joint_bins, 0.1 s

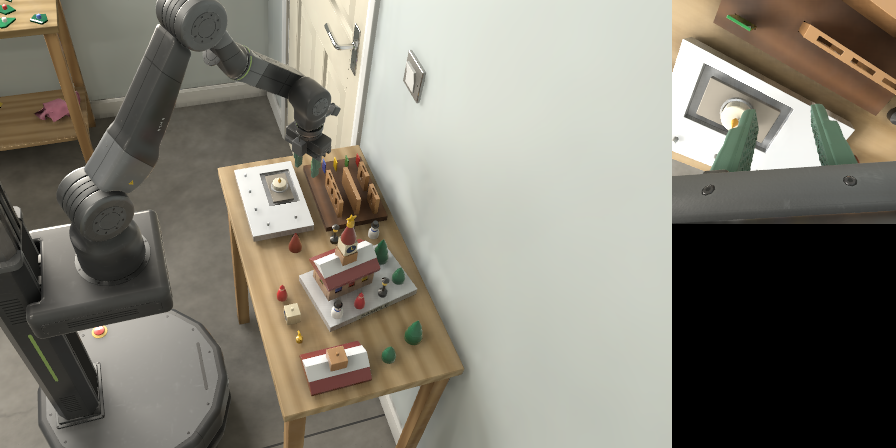R joints -24 45 84 0 50 -11, 559 147 117, 0 0 -100, 57 -83 0, 44. Torso joints 471. Base. Camera 210 -938 1273, 24 59 -77, 95 -30 7

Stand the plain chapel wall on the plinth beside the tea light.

133 134 118 128 133 88 92 128 128 128 128
